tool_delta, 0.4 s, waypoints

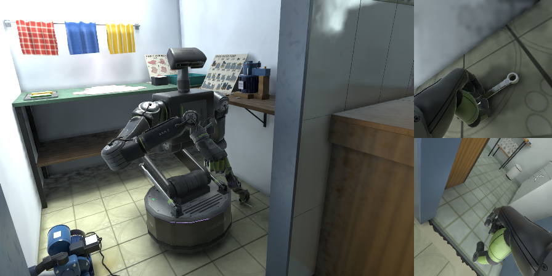R 23 419 826, 0 100 -1, 74 -1 -68, 23, tips 17 21 106, 17 73 107, 6 44 74, -10 40 66, -21 39 60. L 240 1027 1556, 0 100 1, -74 1 -67, 3, tips 18 -31 106, 19 -55 107, 6 -43 68, -10 -41 60, -21 -40 55. Base. Camera 1027, -1 32 95, 100 3 0

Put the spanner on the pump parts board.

R500500500500500500501t500500500i500501500m500500500r500500500l500500500 L500500482500500500497t500499499i501505498m500499500r501501500l500500500 B500500500
